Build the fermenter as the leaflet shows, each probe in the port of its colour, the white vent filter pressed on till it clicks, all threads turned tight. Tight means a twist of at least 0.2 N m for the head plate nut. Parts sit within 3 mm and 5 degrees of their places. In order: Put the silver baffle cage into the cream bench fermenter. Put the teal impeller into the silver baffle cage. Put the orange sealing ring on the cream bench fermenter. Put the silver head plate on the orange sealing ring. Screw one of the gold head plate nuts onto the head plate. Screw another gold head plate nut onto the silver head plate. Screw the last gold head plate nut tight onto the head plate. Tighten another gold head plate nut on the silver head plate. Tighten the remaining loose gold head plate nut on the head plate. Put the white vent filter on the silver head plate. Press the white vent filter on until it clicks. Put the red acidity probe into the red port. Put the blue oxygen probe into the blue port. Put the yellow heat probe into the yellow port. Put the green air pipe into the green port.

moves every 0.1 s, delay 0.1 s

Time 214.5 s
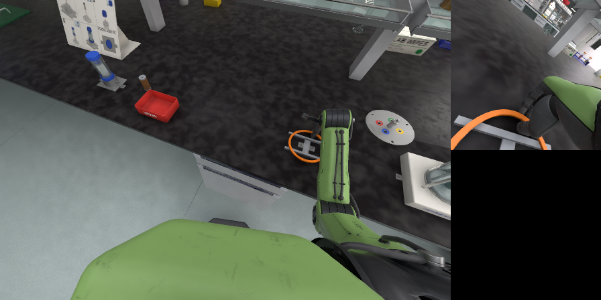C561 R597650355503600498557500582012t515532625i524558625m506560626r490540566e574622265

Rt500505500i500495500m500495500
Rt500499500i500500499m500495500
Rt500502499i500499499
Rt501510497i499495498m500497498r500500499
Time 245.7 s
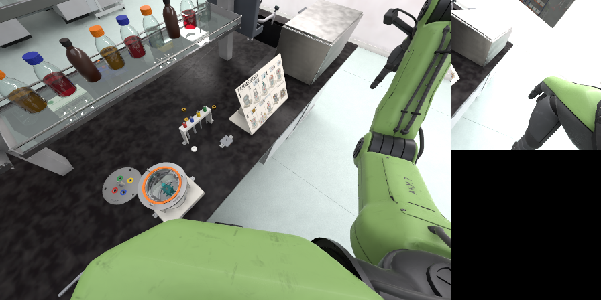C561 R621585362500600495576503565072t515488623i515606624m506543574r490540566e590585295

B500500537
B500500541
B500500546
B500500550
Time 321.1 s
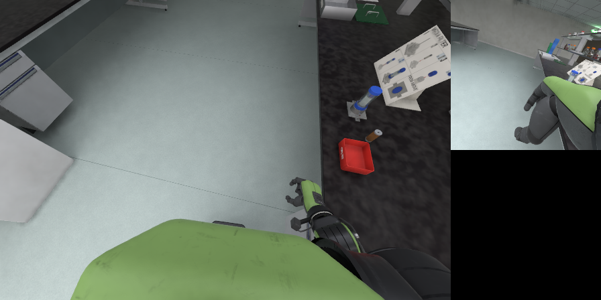C561 R559648292478593530536479591021t516521624i515572625m506543575r490540566e581607183

B551500490
B546500490
B541500492
B536500493
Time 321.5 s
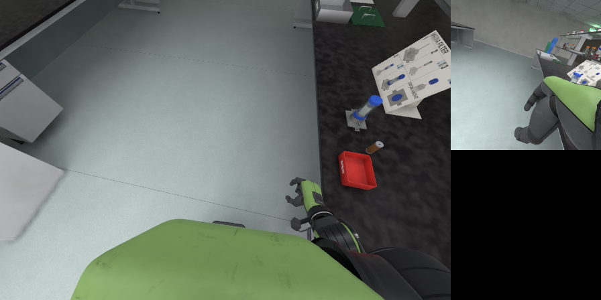C561 R559649291478593530536479591021t516521624i515572625m506543575r490540566e581606183

B531500494
B525500495
B519500496
B513500497
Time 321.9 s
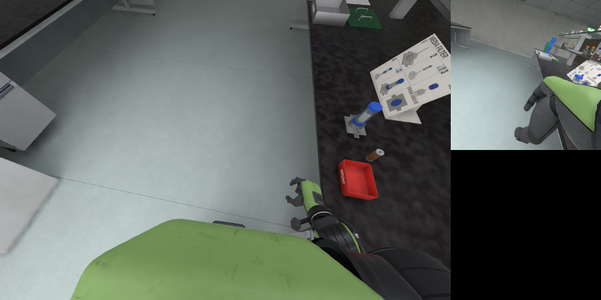C561 R559649291478593530536479591021t516521624i515572625m506543575r490540566e581606183

B507500498
B502500498
B500500494
B500500487
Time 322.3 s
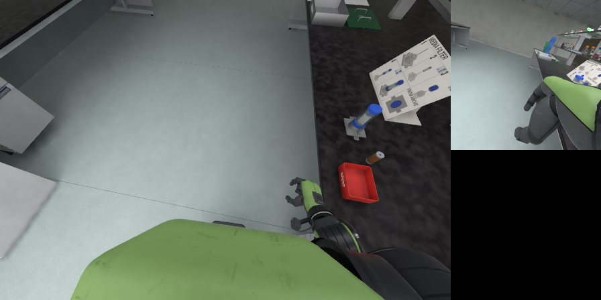C561 R559649291478593530536479591021t516521624i515572625m506543575r490540566e581607183

B500500479
B500500472
B500500465
B500500459
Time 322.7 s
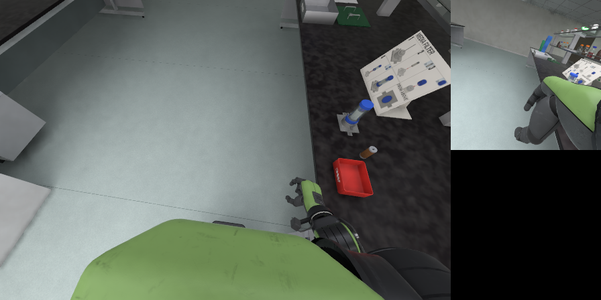C561 R559648292478593530536479591021t516521624i515572625m506543575r490540566e581607183

B500500453
B500500447
R500500500 B500500441
B500500436
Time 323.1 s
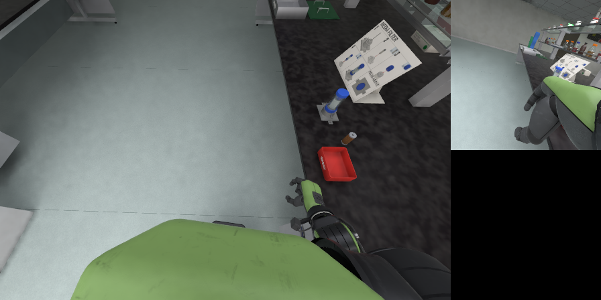C561 R559648292478593530536479591021t516521624i515572625m506543575r490540566e581607183

B500500432
B500500427
R500500500 B500500423
B500500419
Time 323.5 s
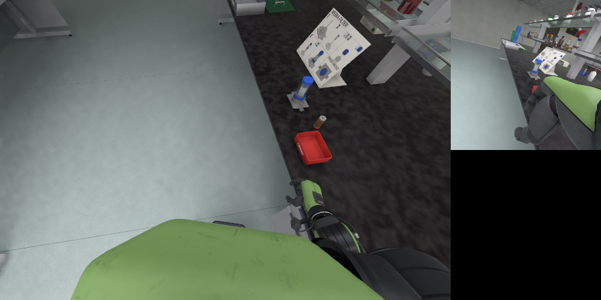C561 R559648292478593530536479591021t516521624i515572625m506543575r490540566e581606183

R500500500500501501500 B500500417
B500500414
B500500412
B500500410
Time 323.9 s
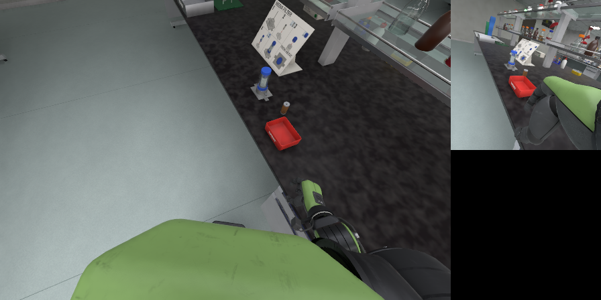C561 R559649292477593530536479591021t516521624i515572625m506543575r490540566e581606183

B500500410
B500500409
B500500409
B500500410
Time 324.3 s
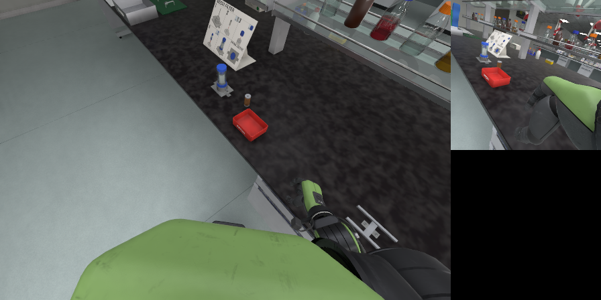C561 R559649292477593530536479591021t516521624i515572625m506543575r490540566e582606183

B500500412
B500500414
B500500417
B500500420
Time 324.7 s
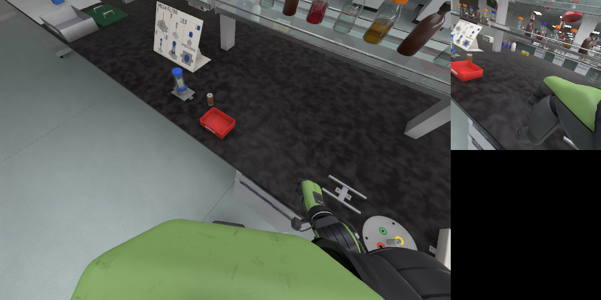C561 R559649292477593530536479591021t516521624i515572625m506543575r490540566e581606183

B500500423
B500500427
B500500432
B500500437
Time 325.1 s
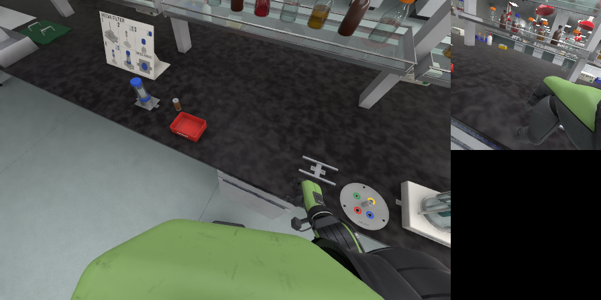C561 R559649292477593530536479591021t516521624i515572625m506543575r490540566e582606183

B500500442
B500500448
B500500454
B500500461
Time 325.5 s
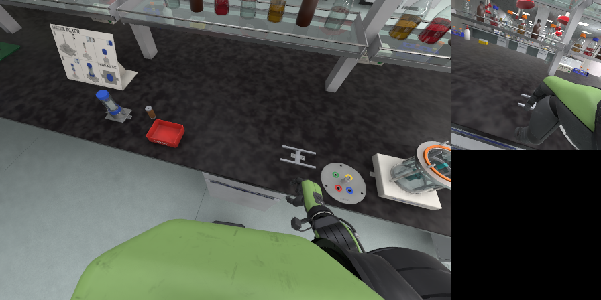C561 R559649292477593530536479591021t516521624i515572625m506543575r490540566e581606183

B500500467
B500500474
B500500481
B500500488
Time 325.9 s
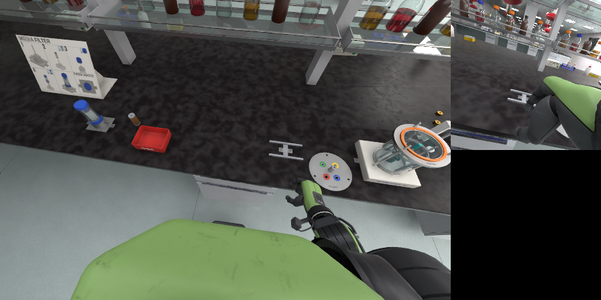C561 R559649292477593530536479591021t516521624i515572625m506543575r490540566e581606183

R499500500500499499500
hold
R500499500500500500500
hold
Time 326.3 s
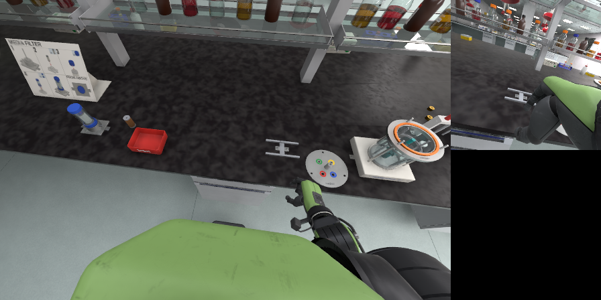C561 R559649292478593530536479591021t516521624i515572625m506543575r490540566e581607183

R500500500
hold
hold
hold
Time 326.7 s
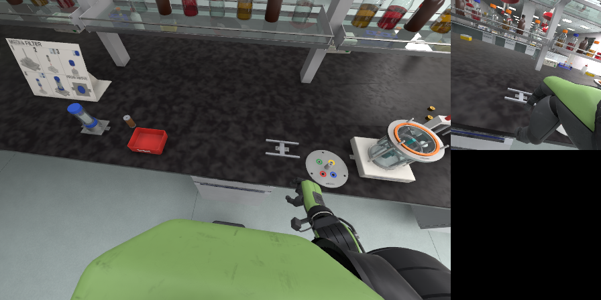C561 R559648292477593530536479591021t516521624i515572625m506543575r490540566e581606183

R500501500
R500506500e500506500
R500512500e500513500
R500518500e500519500
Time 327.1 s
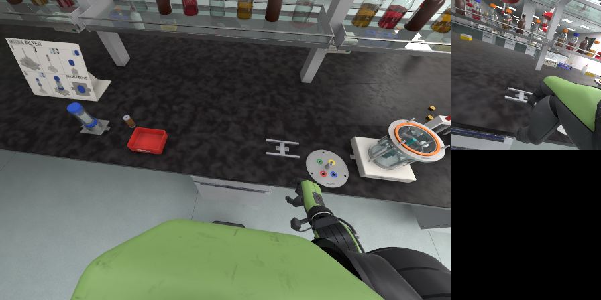C561 R559649292478593530536479591021t516521624i515572625m506543575r490540566e581606183

R500523500e497522499
R500527500e494524499
R499525500e496524499
R499523500e499523500
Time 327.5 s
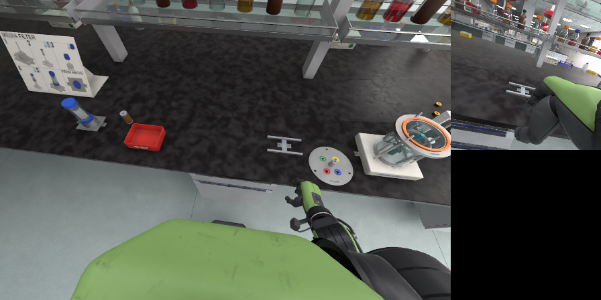C561 R559650292478593530536479591021t516521624i515572625m506543575r490540566e580606183

R500522500e501523500
R500523500e501522500
R500522501e501523500
R500523500e499523500
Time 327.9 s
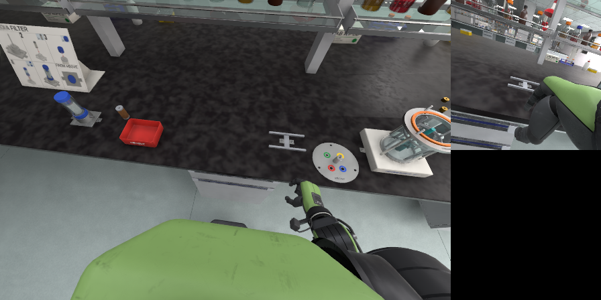C561 R559650292478593531536479591021t516521624i515572625m506543575r490540566e580606183

R500521500e500522500
R500522500e499521500
R500521500e500521500
R500521500e500521500
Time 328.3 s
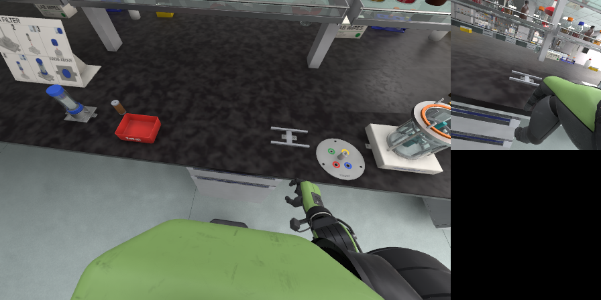C561 R559650292478593531536479591021t516521624i515572625m506543575r490540566e580606183

R500520500e501521500
R500520500e501521500
R499518500e502521501
R499514500e506519502
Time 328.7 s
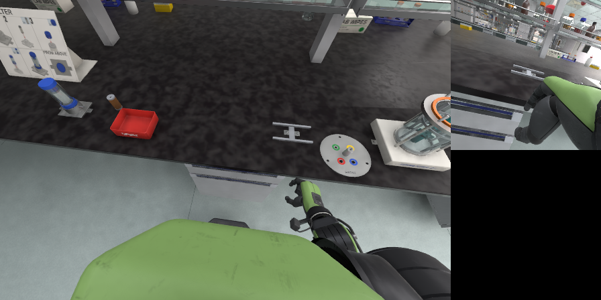C561 R559650292478593530536479591021t516521624i515572625m506543575r490540566e580606183

R500508500
hold
hold
hold
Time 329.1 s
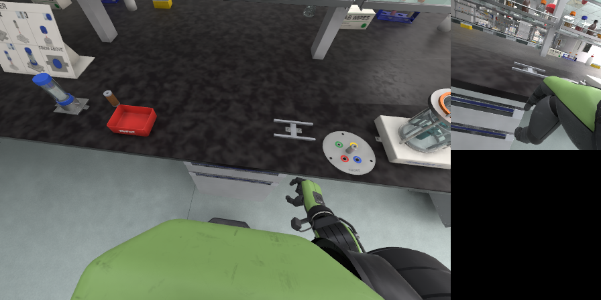C561 R559648292477593530536479591021t516521624i515572625m506543575r490540566e582606183

hold
R505497509501501500500
R511492518502503500500
R518486527502506499500
